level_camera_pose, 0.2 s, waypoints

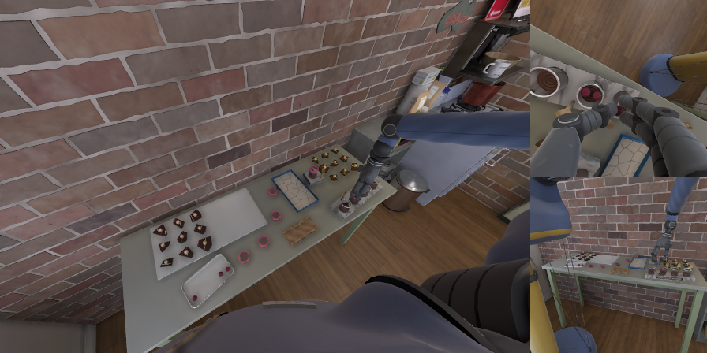R 447 753 532, -13 97 -20, -56 -24 -80, 2, tips 0 -13 177, 15 9 178, -15 13 179. Base. Camera 883, 0 76 65, 100 1 0
R612688383487597480444476420002t500500500i500500500m500500500 B500500500

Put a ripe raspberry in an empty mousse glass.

R623688392486597480447476419000t500502499i500501500m500496499
